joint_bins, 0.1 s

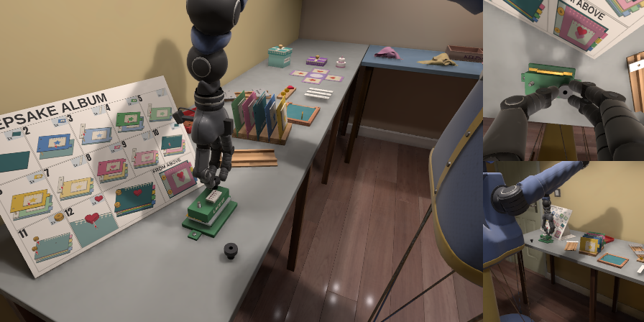R joints 115 11 -122 117 -57 10 -82, 608 50 95, 0 -1 -100, 7 -100 1, 16, tips 0 -19 176, 15 19 177, -15 19 178. Torso joints 662. Base. Camera 303 552 509, 36 -77 -54, -90 -43 1

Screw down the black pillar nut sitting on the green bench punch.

125 129 132 127 123 127 163 1 128 128 128 128 128 128 128 128 128 128 128 128 128
